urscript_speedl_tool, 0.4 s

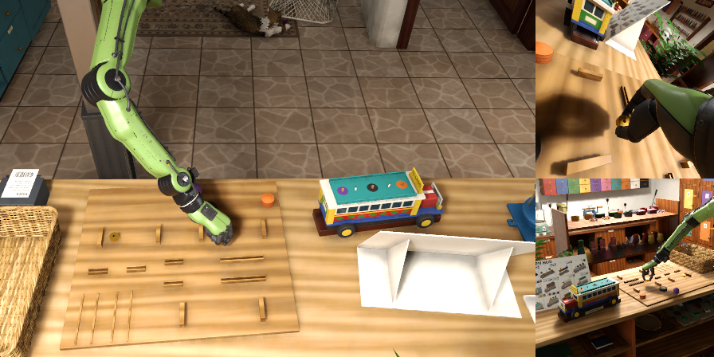R -86 1121 851, 5 100 -3, 90 -6 -42, 10, tips 15 30 124, 15 64 126, 6 45 62, -10 43 56. Base. Camera 1172, 3 72 70, 100 -4 0

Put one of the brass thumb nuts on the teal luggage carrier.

speedl(in_tool([0.173, 0.128, -0.022, -0.20, -0.12, 0.71]), a=5)
rq_move(255)
set_thumb([0.000, 0.000, 0.000])
set_index([0.000, 0.000, 0.000])
set_middle([0.000, 0.000, 0.000])
set_ring([0.000, 0.000, 0.000])
set_base([0.000, 0.000, 0.000])
